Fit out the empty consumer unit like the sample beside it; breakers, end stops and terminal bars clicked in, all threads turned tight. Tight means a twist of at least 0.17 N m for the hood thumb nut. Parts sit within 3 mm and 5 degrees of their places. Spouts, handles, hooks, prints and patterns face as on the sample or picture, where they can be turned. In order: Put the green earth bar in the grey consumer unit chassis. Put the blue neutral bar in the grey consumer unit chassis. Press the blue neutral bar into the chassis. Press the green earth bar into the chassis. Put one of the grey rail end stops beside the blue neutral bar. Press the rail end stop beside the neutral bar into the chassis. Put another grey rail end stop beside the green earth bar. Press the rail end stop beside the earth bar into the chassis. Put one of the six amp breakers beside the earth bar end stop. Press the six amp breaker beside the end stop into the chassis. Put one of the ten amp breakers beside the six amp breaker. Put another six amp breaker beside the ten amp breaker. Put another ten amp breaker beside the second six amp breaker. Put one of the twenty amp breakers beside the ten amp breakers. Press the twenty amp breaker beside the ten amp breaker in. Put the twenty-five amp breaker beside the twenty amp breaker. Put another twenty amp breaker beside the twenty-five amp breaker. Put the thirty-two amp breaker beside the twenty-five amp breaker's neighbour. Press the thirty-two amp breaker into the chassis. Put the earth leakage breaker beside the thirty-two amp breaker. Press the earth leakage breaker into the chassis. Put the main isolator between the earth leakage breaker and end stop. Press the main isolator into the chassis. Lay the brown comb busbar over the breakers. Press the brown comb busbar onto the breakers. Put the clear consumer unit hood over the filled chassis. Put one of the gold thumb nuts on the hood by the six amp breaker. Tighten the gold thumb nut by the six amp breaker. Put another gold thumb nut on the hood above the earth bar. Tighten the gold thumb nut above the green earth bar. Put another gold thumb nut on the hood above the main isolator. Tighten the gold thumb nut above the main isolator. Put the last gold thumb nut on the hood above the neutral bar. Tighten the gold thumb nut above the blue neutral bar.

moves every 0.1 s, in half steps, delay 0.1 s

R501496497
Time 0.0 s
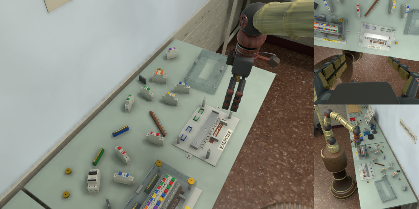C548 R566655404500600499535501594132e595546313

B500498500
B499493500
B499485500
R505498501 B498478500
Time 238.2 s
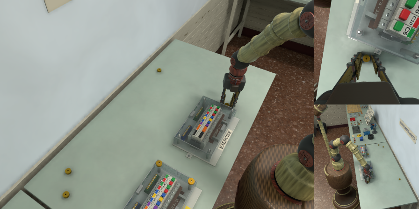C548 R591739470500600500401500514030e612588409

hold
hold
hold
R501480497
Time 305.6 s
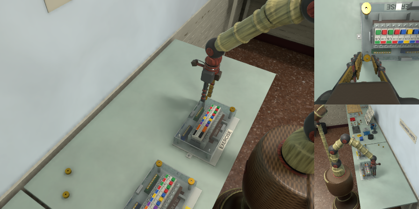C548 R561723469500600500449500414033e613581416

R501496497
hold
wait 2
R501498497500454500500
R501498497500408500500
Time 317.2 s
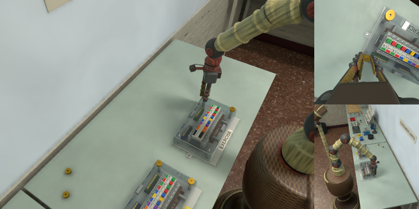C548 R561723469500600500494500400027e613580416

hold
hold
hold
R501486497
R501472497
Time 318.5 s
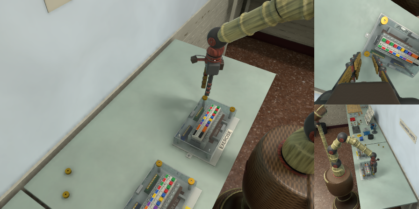C548 R561711469500600500494500400038e618576411

hold
B501505500
B502515500
B503525500
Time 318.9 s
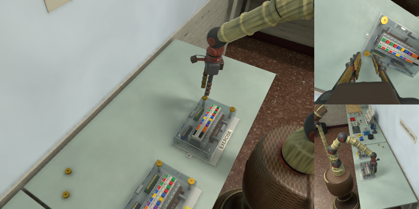C548 R561711469500600500494500400038e618576410

B504535500
B506544500
B507552501
B508558501
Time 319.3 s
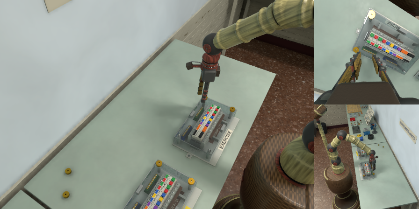C548 R554711456500600500494500400038e611576397

B508563501
B509566500
B509568500
B509568501
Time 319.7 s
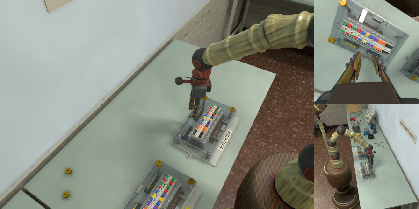C548 R542711432500600500494500400038e599576374

B508566501
B508562500
B507556500
B507550501
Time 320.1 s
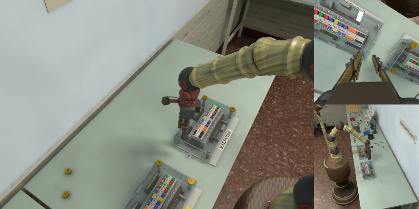C548 R528711406501600500494500400038e586576348

B506542501
B504533500
B502522500
B501512500
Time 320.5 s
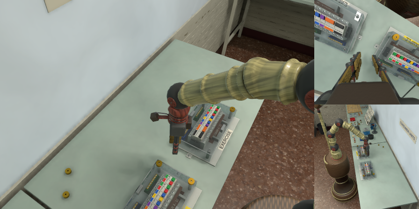C548 R519711389501600500494501400038e577576332

hold
hold
hold
hold
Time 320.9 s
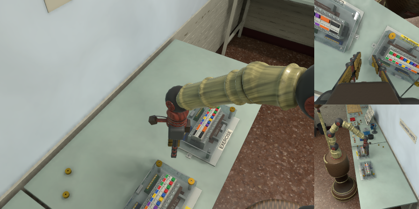C548 R519711387500600500494500400038e576576329

hold
R488496495500492500506
R472496495500482500500
R450498497500472500500
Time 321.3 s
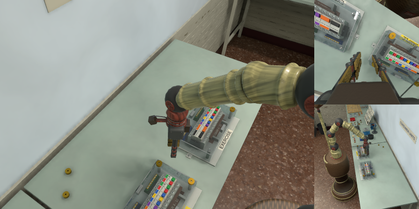C548 R518711387500600500496500400038e575576329

R431498496500462500500
R408498493500448500500
R391498492500436500500
R378496490501430502500
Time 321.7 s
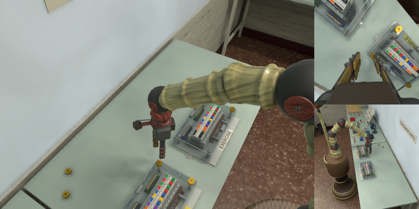C548 R503711386501600500525500403044e567580332

R374496490501428502500
R371496489499426503500
R369496490499426503500
R370496492501426502500
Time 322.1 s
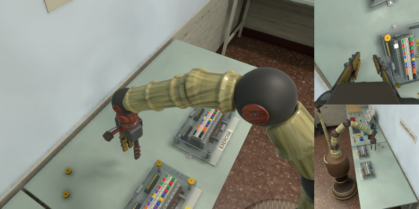C548 R475711384501600500571499429044e550587336

R372496491501424502500
R372496491499424503500
R370496492499426503500
R373498493501428502500
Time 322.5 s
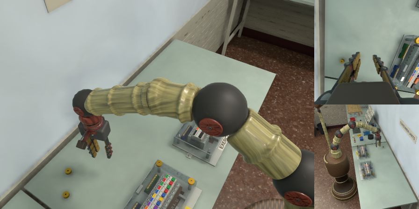C548 R447711383501600500598499478044e533600338

R380498493501430502500
R404500493499436503500
R426504497499446503500
R448516498500464504500
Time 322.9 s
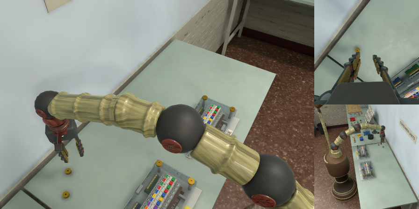C548 R421711381502600500596498529044e515618340

R462532499502482503500
R479552500501494502500
R493562500
R501564502
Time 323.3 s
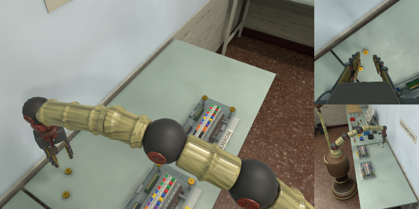C548 R412718380501600500589499546044e508631341

R505556501
R505538501
R504520500
hold
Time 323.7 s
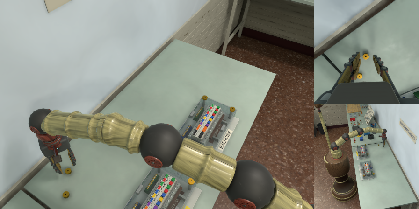C548 R412731381501600500589499546044e506636341

hold
hold
hold
hold
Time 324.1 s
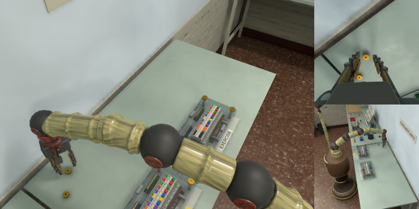C548 R412732381500600500589500546044e506636341

hold
hold
R505496501
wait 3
R503510494
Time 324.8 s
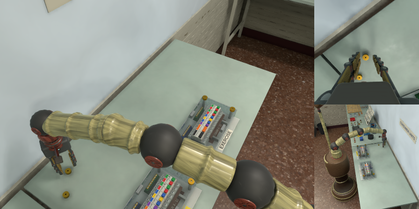C548 R412732381500600500589500546044e507636342

R505524488500500500470
R505530488
R502524496
R504512500
